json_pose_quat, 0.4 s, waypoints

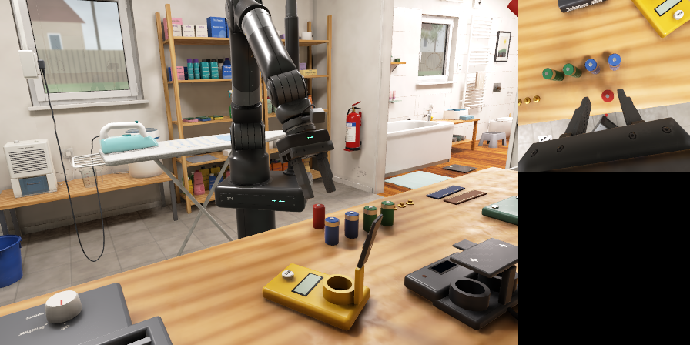R 567 314 960, 28 33 -90, 75 -66 -1, 50. Camera 1235 380 1176, -93 -27 -25, -27 96 -4
{"arm": {"position": [0.567, 0.314, 0.960], "rotation": [0.096, -0.888, -0.402, -0.200], "gripper": 0.050}}

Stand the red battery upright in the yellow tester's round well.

{"arm": {"position": [0.572, 0.310, 0.922], "rotation": [0.095, -0.887, -0.405, -0.200]}}
